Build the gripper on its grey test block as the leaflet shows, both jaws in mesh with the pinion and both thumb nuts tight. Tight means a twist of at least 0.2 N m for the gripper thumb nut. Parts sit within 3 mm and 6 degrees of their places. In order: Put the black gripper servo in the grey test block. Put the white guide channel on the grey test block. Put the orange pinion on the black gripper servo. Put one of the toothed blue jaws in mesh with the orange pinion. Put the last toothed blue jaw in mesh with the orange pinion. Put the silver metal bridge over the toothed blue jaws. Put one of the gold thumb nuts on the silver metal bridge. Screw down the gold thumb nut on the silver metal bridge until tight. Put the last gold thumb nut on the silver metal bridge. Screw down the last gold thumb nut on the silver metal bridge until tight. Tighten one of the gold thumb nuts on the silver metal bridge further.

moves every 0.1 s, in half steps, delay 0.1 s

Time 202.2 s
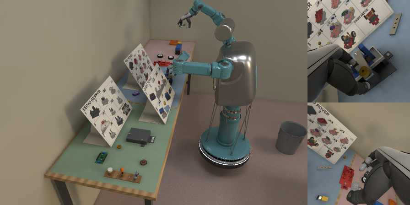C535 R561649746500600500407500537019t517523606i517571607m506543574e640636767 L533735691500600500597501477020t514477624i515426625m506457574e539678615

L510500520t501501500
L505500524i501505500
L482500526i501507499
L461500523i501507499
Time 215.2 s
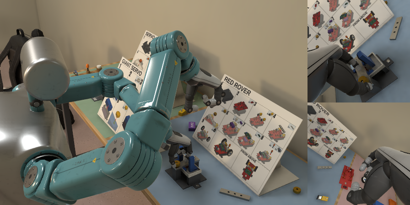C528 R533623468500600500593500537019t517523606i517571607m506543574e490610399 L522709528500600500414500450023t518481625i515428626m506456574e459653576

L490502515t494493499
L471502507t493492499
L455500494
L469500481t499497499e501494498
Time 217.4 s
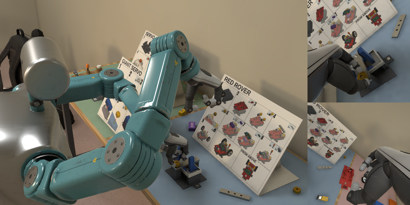C528 R533623468500600500593500537019t517523606i517571607m506543574e490610399 L519709527500600499419500442008t517470623i517438623m506456571e460653575

L496500503500452500500t497508501i498489502
L498500499500456500500t498506501i499494501
L499500497500472500500t500501500i500500501
Li500503500
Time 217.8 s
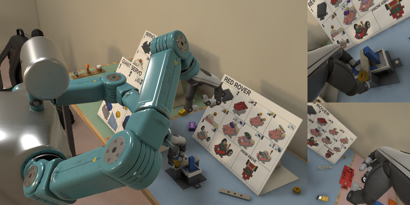C528 R533623469500600500593500537019t517523606i517571607m506543574e490610399 L519709527500600499442499418020t515478624i515427626m506457574e463655567

Lt501498500
hold
L500500500t500498500i500505499
Lt500495500i500506500
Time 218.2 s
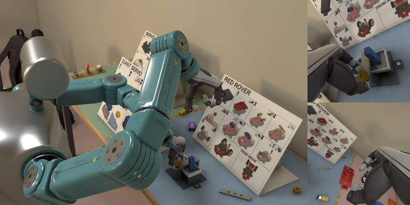C528 R533623469500600500593500537019t517523606i517571607m506543574e490610399 L519709527500600499446500416018t515477624i515430626m506457574e463655566

Li500506500
Lt500496500i500505500
Lt500496500i500501500
L500500500t500496500
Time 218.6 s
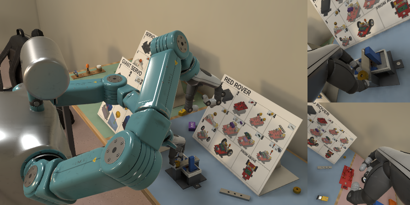C528 R533623469500600500593500537019t517523606i517571607m506543574e490610399 L519709527500600499446500416011t515472624i515435626m506457574e463655566

Lt500499500i500503500
Lt500496499i501509498m500500499
Lt501491497i502514496m500500497
Lt501488496i502515495
Lm500500497
L498500499500504500500t502483495i503518494m500500497
L500500500500518500500t503472489i505528488m500500497
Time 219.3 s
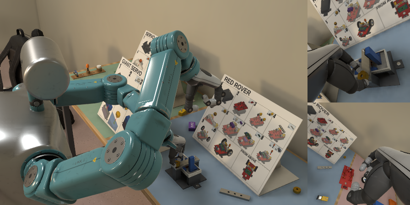C528 R533623469500600500593500537019t517523606i517571607m506543574e490610399 L519709527500600500446500416009t515471624i515437625m506456571e463655566

L500500500500534500500t504464484i507536482m500500497e492488528
L501498498500544500500t504463483i507536481m500500497
L501498498500546500500m500500497
L501500498500544500500m500500497
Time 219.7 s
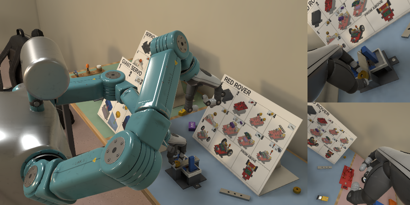C528 R533623469500600500593500537019t517523606i517571607m506543574e490610399 L519709527500600500424500436007t516469624i516438625m506456566e461653573

L500500500500544500500m500500497
L500500500500546500500
L500500500500542500500e482492534
L501498498498526499500m500499499
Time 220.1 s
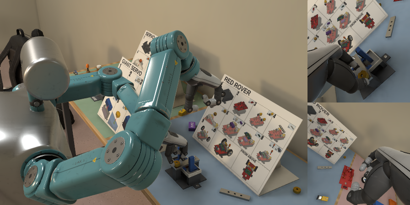C528 R533623469500600500593500537019t517523606i517571607m506543574e490610399 L519709527500600501408500460007t517469624i515438625m506456564e458653579

hold
hold
hold
Lt500472489i505528488
Lt500490497i502510497
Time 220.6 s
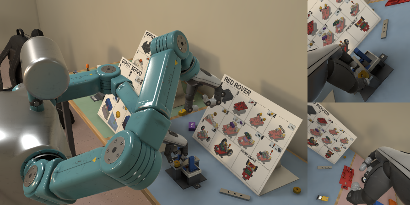C528 R533623469500600500593500537019t517523606i517571607m506543574e490610399 L519709527501600500406501467008t518469624i515438625m507455563e456652582

Lt500501500i500499500
Lt500501500
L501500498t500502500i500499500
L500500500t500502500i500499500
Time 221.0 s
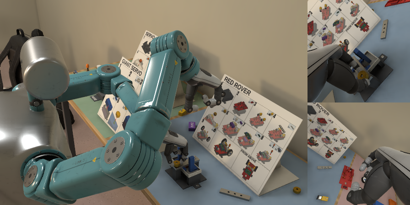C528 R533623469500600500593500537019t517523606i517571607m506543574e490610399 L519709527501600500406501467011t517472624i515435626m507455563e456652582

Lt500505500i500495500m500500502
Lt499505500i500494499
Lt498503500i500496499m500501507
Li500499500m500500506
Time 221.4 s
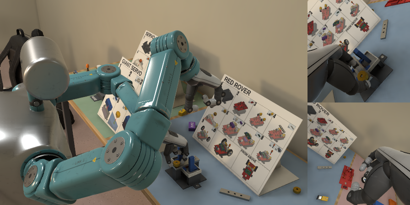C528 R533623469500600500593500537019t517523606i517571607m506543574e490610399 L519709527501600500406501467018t517476624i515430625m507455565e456652581

Lm500500506
L500500500500490500500m500500502
L500500500500480500500m500500502
L500500500502466501500m500500502
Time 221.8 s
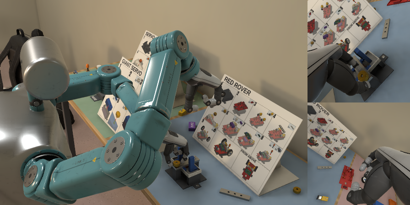C528 R533623469500600500593500537019t517523606i517571607m506543574e490610399 L519709527501600500408500460018t515476624i515430626m507456571e457652580

L500500500500454500500
L500500500500448500500m500500502
L500500500500448500500e520502454
L498500499500448500500
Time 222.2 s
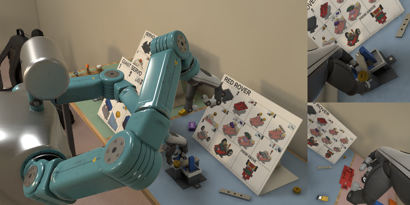C528 R533623469500600500593500537019t517523606i517571607m506543574e490610399 L519709527500600499428500430018t515476624i515430626m507456573e461654572

L500500500502452501500m500500501
L501500498502470501500
L501500498
hold
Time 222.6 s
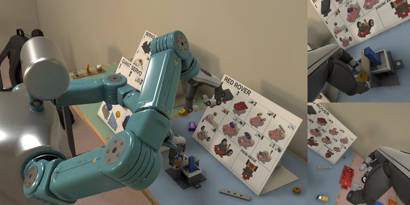C528 R533623468500600500593500537019t517523606i517571607m506543574e490610399 L519709527500600500446500416018t515476624i515430626m507456574e463655565

hold
Lt500496500i500505500
hold
Lt500496500i500506500
Lt499496500i500506500
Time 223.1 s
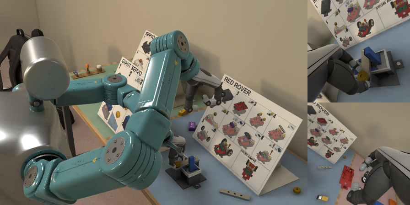C528 R533623469500600500593500537019t517523606i517571607m506543574e490610399 L519709527500600500446500416014t516474624i515433626m507456574e463655565

Li500506500
Lt500499500i500501499
Lt501496499i501506498
Lt501491498i502511497m500500497
Lt501488497i502515496
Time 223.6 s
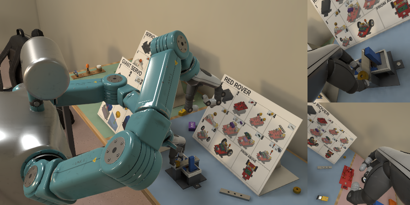C528 R533623469500600500593500537019t517523606i517571607m506543574e490610399 L519709527500600500446500416010t515471624i515436626m507456574e463655566

Lm500500497
Lt501487496i502515495m500500497
L498500499500510500500t502478492i504523491m500500497
L498500499500528500500t504466485i507534483m500500497
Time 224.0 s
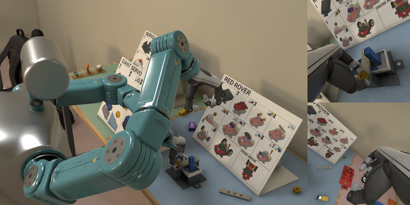C528 R533623469500600500593500537019t517523606i517571607m506543574e490610399 L519709527500600500445500416009t516470624i515437626m507456570e463655566

L500500500500540500500t504465484i508537481m500500497
L500500500500544500500t503465484i508538480m500500497e487488538
L501500498498546499500t501465484m500500497
L501500498497546501500m500500497
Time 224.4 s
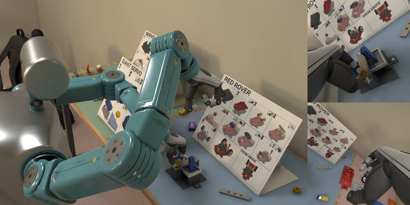C528 R533623469500600500593500537019t517523606i517571607m506543574e490610399 L518709527500600501424501435007t519469624i515438626m507456566e461653572

L501500498499546502500m500500497
L501500498500546500500
L501500498500536500500
Lt498465483m500499499
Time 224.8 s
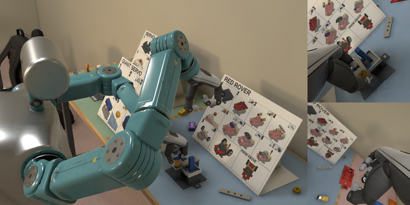C528 R533623469500600500593500537019t517523606i517571607m506543574e490610399 L519709528500600500407500463007t521469624i515438626m507456563e457653580

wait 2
Lt497481494i504520493
Lt500501500i500501500m500501500
Li500499500
Lt500502500i500499500
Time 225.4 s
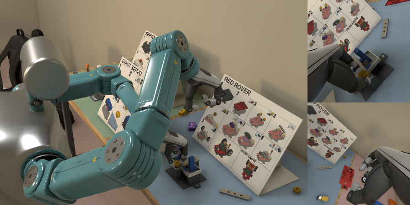C528 R533623469500600500593500537019t517523606i517571607m506543574e490610399 L519709528500600501406500467010t521471624i515436626m507455563e456653581

L499500497t500502500i500499500
Lt500502500i500499500
Lt498505500i500495499m500502503
Lt496504500i500495499m499501507
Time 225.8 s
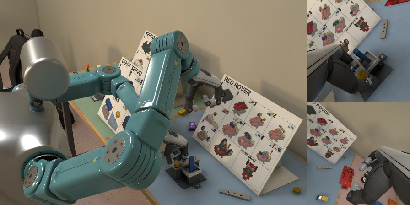C528 R533623469500600500593500537019t517523606i517571607m506543574e490610399 L519709527500600500406500467013t521473624i515433626m507456563e457653581

Lt495503500m499501509
Li500499500m499499507
L502500501500496500500t497500500m500499505
L502500501500486500500m500500502e506494489
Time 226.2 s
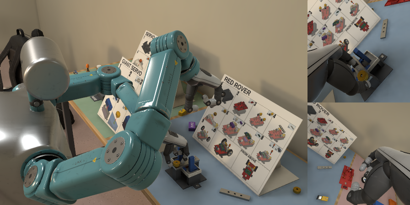C528 R533623469500600500593500537019t517523606i517571607m506543574e490610399 L519709527500600500406500466018t516476624i515429625m506457572e457653581

L500500500500472500500m500500502
L500500500500458500500
L500500500500450500500
L498500499500450500500
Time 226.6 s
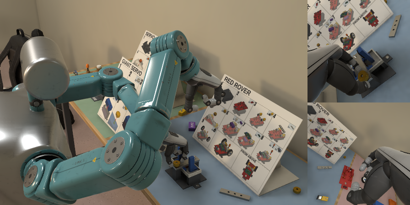C528 R533623469500600500593500537019t517523606i517571607m506543574e490610399 L519709527500600500416500445018t515476624i515429625m506457573e459652577

L498500499500450500500e519504456
L500500500500448500500
L500500500500460500500
L500500500502480501500
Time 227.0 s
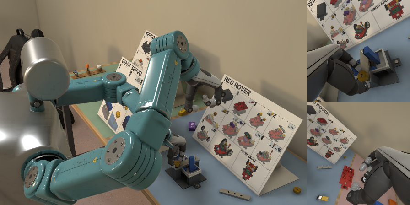C528 R533623469500600500593500537019t517523606i517571607m506543574e490610399 L519709527500600499442499419018t515476624i515429625m506457574e463654568

hold
hold
hold
Lt500496500i500505500
hold
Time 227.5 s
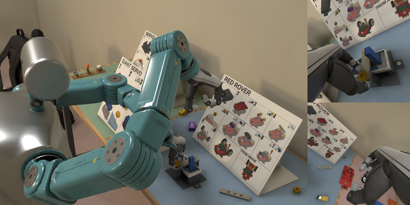C528 R533623469500600500593500537019t517523606i517571607m506543574e490610399 L519709527500600500446500416018t515476624i515429625m506457574e463655566

Li500505500
Lt500497500i500506500
Lt500497500i500506500
Lt500501500i500502499
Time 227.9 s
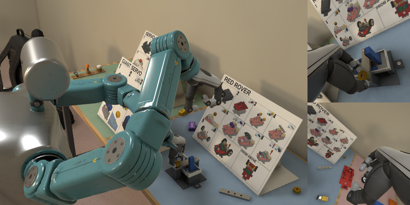C528 R533623469500600500593500537019t517523606i517571607m506543574e490610399 L519709527500600500446500416011t515472624i515435626m506457574e463655566

Lt500495499i501506498m500500499
Lt501490497i502510496m500500497
Lt501487496i502513496
Lt501488497m500500497
Lt501488497m500500497
Lm500500497
